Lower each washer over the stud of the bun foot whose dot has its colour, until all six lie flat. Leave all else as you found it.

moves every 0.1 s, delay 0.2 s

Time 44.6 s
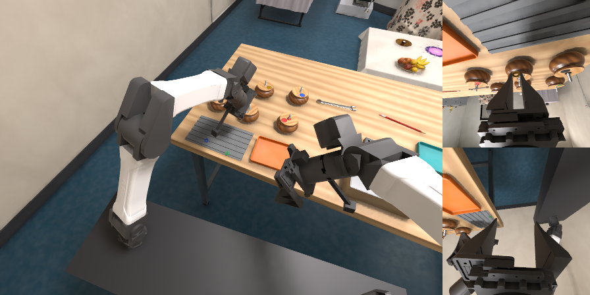C556 R539632300437576515451476416075 L518644382534579550417500556016

L504509508
L501513503
L499514499495502503500
L499513497
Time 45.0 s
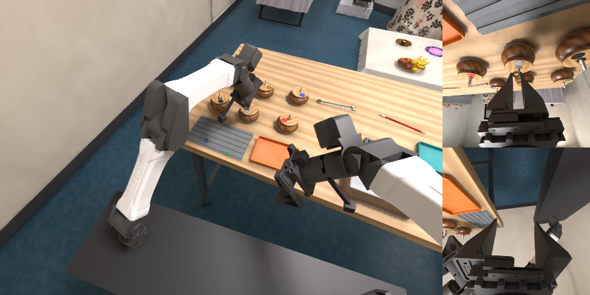C556 R539632300437576515451476416075 L523642391537580547420502560016

hold
hold
hold
hold
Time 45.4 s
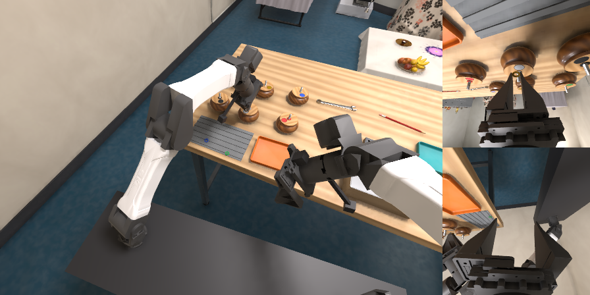C556 R539632300437576515451476416075 L524645391536582544420503560016

L499505498498499500500
L500507498498498500500
L500509498497497500500
L500511498497497500500
L501510500
L501508500
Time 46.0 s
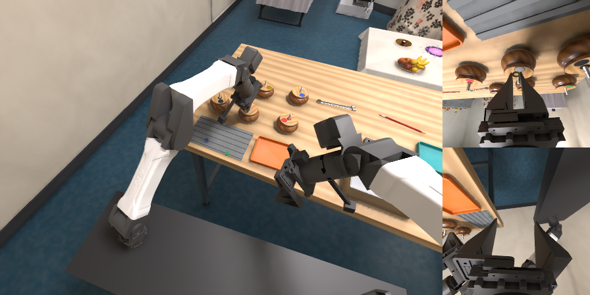C556 R539632300437576515451476416075 L523646391536583543420503560016

hold
hold
hold
L500500500500500500500
